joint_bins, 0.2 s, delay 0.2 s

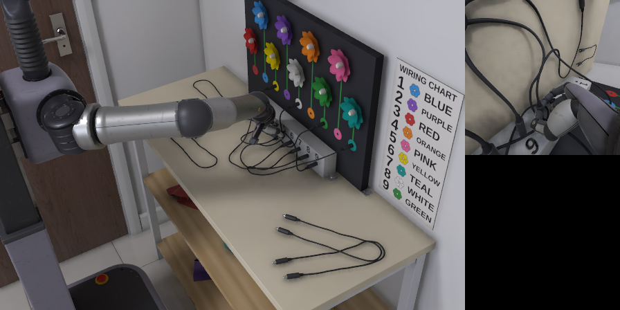R joints 100 38 56 77 -74 -29 -77, 640 -154 30, 62 -29 -73, -1 93 -37, 2, tips 15 28 90, 16 48 92, 6 38 52, -8 36 47. Torso joints 724. Base. Camera -91 -1270 1013, 36 70 -62, 87 -49 -6

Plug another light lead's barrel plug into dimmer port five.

127 128 129 126 129 127 126 0 128 128 128 128 128 128 128 128 128 128 128 128 128 128 128 128
